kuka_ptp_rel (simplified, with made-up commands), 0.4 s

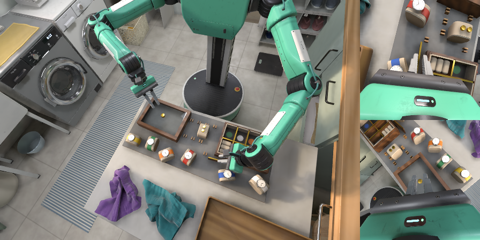R joints 79 47 -80 108 -98 57 2, 627 -111 197, 32 51 -80, 85 -53 0, 18. L joints 61 37 -56 64 -87 80 -68, 735 255 80, 5 -55 -83, -100 -9 0, 13. Torso joints 593. Camera 945 240 884, -36 -27 -89, -39 91 -12

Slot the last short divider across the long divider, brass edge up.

L: PTP_REL {A1 -1.45, A2 -0.74, A3 -0.30, A4 -1.70, A5 -0.32, A6 -1.60, A7 -2.58}
